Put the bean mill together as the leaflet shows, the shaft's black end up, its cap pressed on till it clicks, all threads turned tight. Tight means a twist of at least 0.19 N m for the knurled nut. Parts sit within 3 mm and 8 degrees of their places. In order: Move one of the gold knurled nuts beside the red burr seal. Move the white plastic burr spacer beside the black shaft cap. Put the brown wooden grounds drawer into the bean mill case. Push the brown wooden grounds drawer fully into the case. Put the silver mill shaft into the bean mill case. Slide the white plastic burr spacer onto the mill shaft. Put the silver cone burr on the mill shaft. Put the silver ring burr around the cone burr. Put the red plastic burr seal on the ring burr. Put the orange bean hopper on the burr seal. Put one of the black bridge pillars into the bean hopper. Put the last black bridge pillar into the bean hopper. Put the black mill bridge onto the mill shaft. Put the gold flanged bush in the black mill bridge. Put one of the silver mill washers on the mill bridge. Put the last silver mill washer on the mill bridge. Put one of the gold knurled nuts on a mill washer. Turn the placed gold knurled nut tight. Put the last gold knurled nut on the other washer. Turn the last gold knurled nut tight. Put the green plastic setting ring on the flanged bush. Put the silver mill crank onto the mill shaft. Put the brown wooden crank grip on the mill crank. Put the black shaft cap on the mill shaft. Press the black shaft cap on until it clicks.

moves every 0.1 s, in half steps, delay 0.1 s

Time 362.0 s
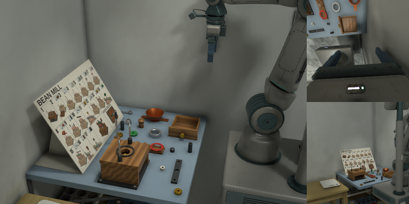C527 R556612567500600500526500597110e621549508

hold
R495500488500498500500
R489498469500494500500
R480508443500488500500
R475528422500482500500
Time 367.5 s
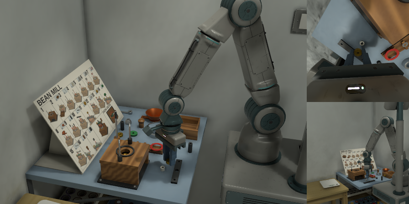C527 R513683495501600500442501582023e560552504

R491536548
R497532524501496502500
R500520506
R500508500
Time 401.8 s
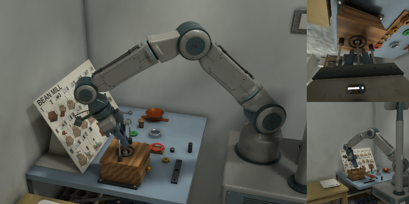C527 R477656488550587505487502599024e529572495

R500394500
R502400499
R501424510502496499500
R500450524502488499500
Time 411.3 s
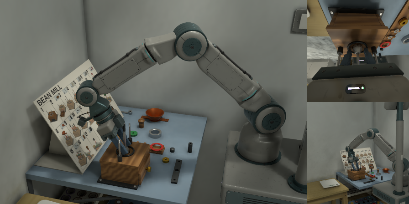C527 R477667488550586493514500599038e526575497

R500494500
R500466500
R500434500
R500408500
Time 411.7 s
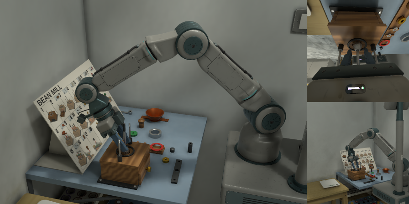C527 R477658488550586493514500599038e528573497

R500398500
R500396500
R501402502
R504424507
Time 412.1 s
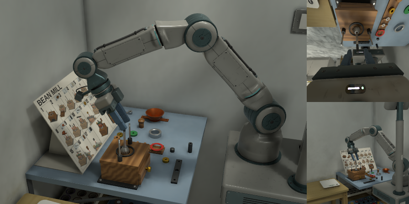C527 R477638488550586493514500599038e534568498

R509454516500502500500
R518490542500504500500e519484510
R528520566500506500500
R534542579
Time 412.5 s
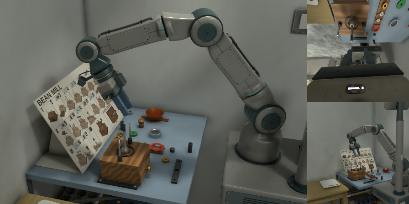C527 R481634496549587492517500599038e538564500

R535552583500504500509
R535556583500504500500
R534560582500504500507
R532564580
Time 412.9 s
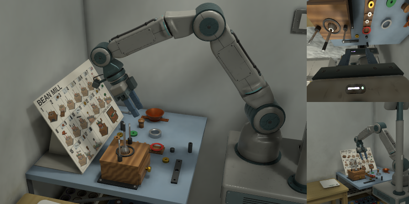C527 R490648516549586490520500598054e540562507

R533564578500502500506
R533566578500502500500
R531568576500504500506
R532570573
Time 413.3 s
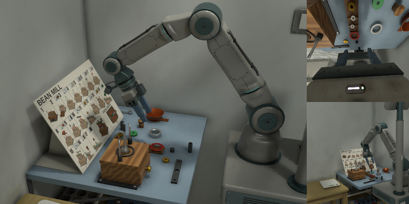C527 R496661530549586488522501598066e538564513

R530570572501502502500
R528572566501504502500
R523572557
R516560539500504500500
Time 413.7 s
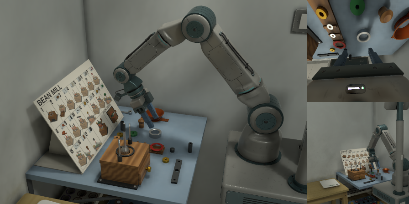C527 R502678546549586487524501597066e533569520

R510544523
R505522509
R501506502
R500500500
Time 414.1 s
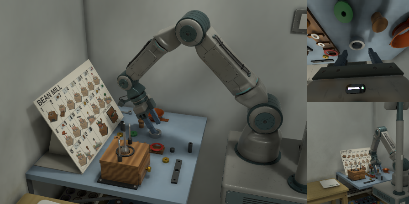C527 R503683547548587487525501597066e531572523

hold
R500502500
R500514497
R500526497
R499528498502502499500
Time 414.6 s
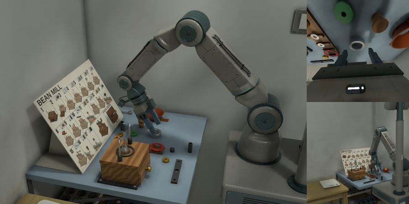C527 R503686547548586487525501597066e529573523

R500522500
R500512500501500502500
hold
hold
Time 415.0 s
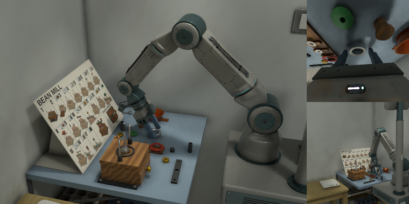C527 R503689547548587487526500597066e528575523

R500500500500500500460
R500500500500500500460
R500500500500500500460
R500500500500500500490
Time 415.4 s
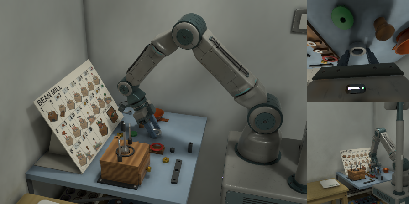C527 R503689547548587487526500597051e528575523

R499494498500500500490
R494468487500500500490
R488438474
R482416455
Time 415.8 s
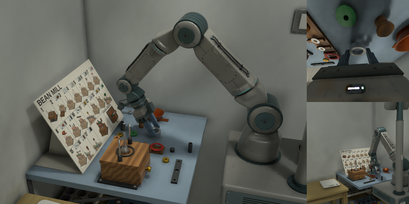C527 R501680543548587487526500597051e531571521

R477410443
R473410436
R471414433
R470416428
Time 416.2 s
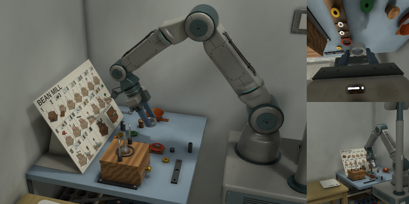C527 R496663531548587488526500597051e538564514

R468418427
R468420427
R467424425
R466426421
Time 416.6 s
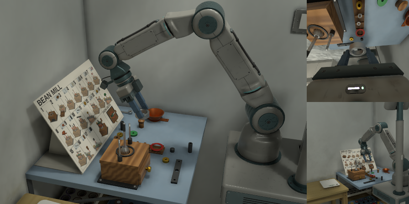C527 R488644513548587488526500597051e541562508

R466430418
R464438412
R463452411
R466486421
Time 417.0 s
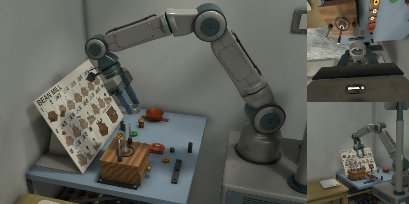C527 R481633497548587488526499597051e539563502

R472526434e470526471
R483568462e470524478
R493596485e472524489
R497606500e472524495
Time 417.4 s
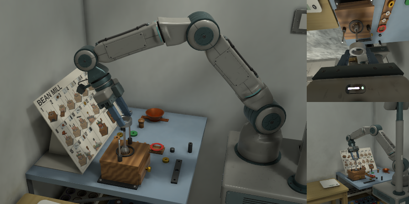C527 R477648488549586487526500597051e533568498

R500602503
R501582502
R501556502
R500528500
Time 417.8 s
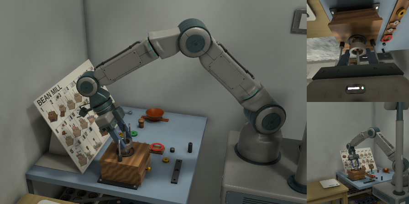C527 R477663488548587487526500597051e528573497

hold
hold
hold
hold
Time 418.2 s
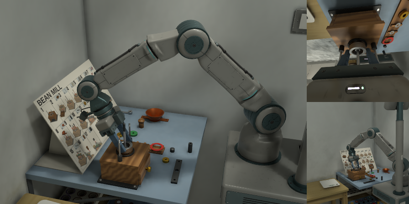C527 R477664488548587487526500597051e527573497

hold
R500502500499500498500
R500506500
R500508500
R503506500
R503506500
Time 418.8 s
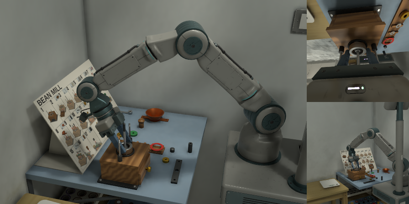C527 R477666488549586487526500597051e527574497

R500506500
hold
hold
R500500500
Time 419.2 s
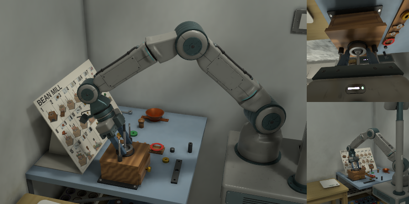C527 R477667487549586487526500597051e526574497

hold
R500500500500500500510
R500500500500500500509
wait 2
R497496503
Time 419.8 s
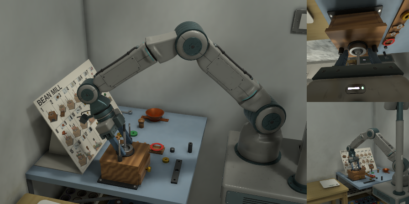C527 R477667487549586487526500597061e526575497

R475474511
R452450521
R448430534
R464418544
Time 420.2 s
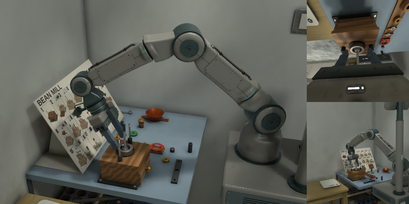C527 R469657492549586487526500597060e524577499

R499420557
R531430563
R562450565500500500503
R579474561500500500505
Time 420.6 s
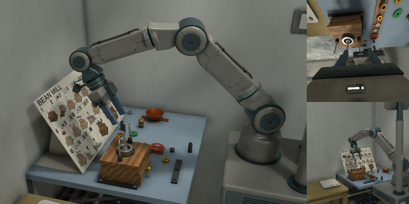C527 R476642506548587487526500597065e531570504

R587504555
R587528549
R581552541
R573570535
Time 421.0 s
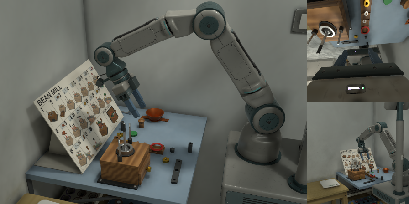C527 R493648515548586487526501597065e543561508

R558584527
R544594520500500500500
R532600512
R522600510
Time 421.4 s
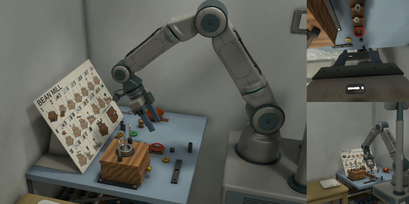C527 R503668519549586486526501597065e541562510

R512588505
R504570502
R500540500
hold
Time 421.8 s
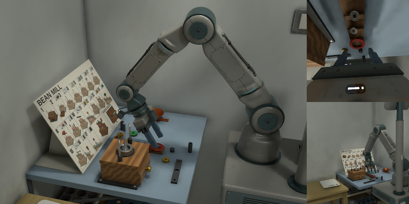C527 R505683520549586486526500597065e534567511

hold
hold
R500514500
R500526500
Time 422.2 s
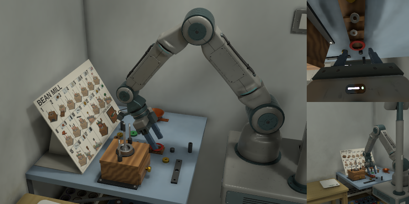C527 R505684520548586487526500597065e533568511

R500520500
R501508502
hold
hold
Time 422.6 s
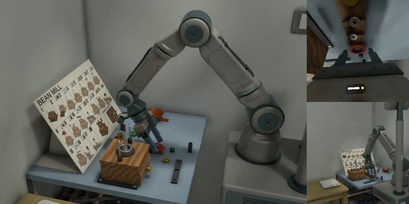C527 R505687520548586487526500597065e532569512

R500498500500500500460
R500498500500500500460
R500500500500500500460
R500500500500500500490
R499494498500502500490
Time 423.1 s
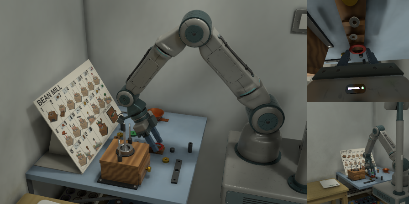C527 R505686520549586486526500597051e532569512

R498466494500510500490
R495434491500520500500
R490412482500528500500
R481404474500530500500
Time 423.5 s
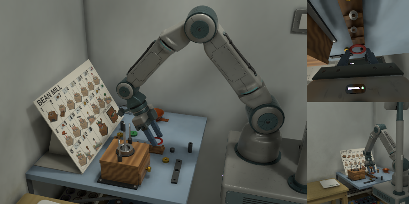C527 R503672517545587479541500591051e538564511

R471404464498532501500
R468408457497532500500
R464412452499532498500
R458418449499534498500
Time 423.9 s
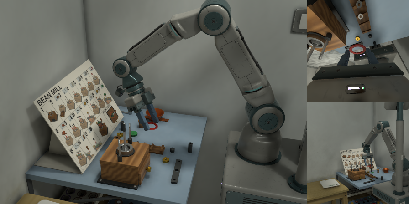C527 R496654509540587470559501581051e546558509

R456424446500536500500
R454432444500536500500
R454444444497536500500
R454456447497536500500
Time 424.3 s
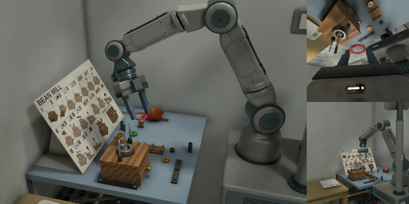C527 R487640498531587460578500562051e549557506

R458470452498536501500e500500482
R462484456500536500500
R467506462500536500500
R472528474498534501500
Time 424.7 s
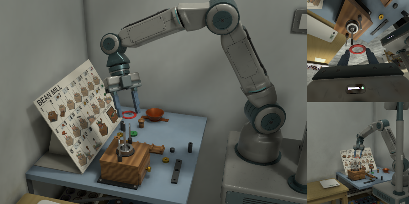C527 R478636488520586454592500539051e549557503

R484554485498526501500
R493576495500516500500
R497590500500508500500
R498588501
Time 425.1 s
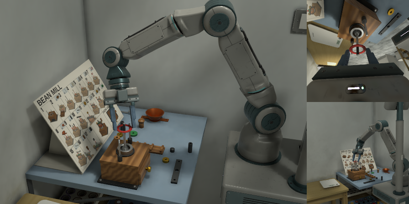C527 R476651486513586451597500526051e545559502

R500570500
R500550500501500502500
R501526502
hold
